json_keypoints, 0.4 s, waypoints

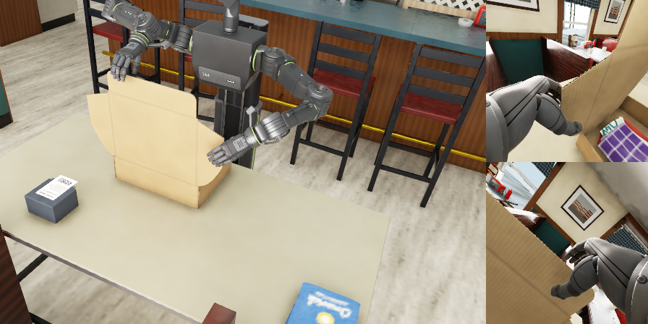R 618 -87 442, 42 4 -90, 90 9 43, 56, tips 12 5 105, 17 73 105, 3 74 106, -10 74 103, -23 76 91. L 613 237 277, -19 -68 -71, -96 26 0, 50, tips 13 -8 104, 17 -71 105, 3 -71 105, -10 -71 103, -23 -73 91. Base. Camera 1625 702 1031, -77 -28 -58, -41 91 9
{"right": {"points": [566.9, -91.5, 550.9, 583.7, -90.5, 426.2, 651.8, -83.6, 458.4], "thumb": [12.1, 5.2, 104.8], "index": [17.4, 73.1, 105.4], "middle": [3.3, 73.6, 105.7], "ring": [-10.3, 74.4, 102.5], "little": [-22.9, 75.7, 91.5]}, "left": {"points": [635.5, 318.9, 361.8, 579.4, 246.0, 277.2, 646.8, 227.6, 277.2], "thumb": [12.8, -8.2, 104.4], "index": [17.3, -70.6, 105.4], "middle": [3.1, -70.7, 104.9], "ring": [-10.2, -70.6, 102.6], "little": [-23.0, -72.5, 91.5]}, "base": [0.0, 0.0, 0.000]}

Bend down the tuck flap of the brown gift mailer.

{"right": {"points": [566.6, -91.9, 549.4, 586.5, -90.5, 426.2, 648.3, -84.3, 455.4], "thumb": [13.1, 8.2, 104.8], "index": [17.4, 68.1, 105.4], "middle": [3.3, 68.6, 105.7], "ring": [-10.3, 70.4, 102.5], "little": [-22.9, 70.7, 91.5]}, "left": {"points": [635.6, 318.1, 361.3, 584.1, 243.9, 276.8, 642.2, 228.0, 276.8], "thumb": [12.8, -14.2, 104.4], "index": [17.3, -65.7, 105.4], "middle": [3.2, -65.7, 104.9], "ring": [-10.2, -65.6, 102.6], "little": [-23.0, -66.6, 91.5]}, "base": [-0.1, -0.2, 0.000]}
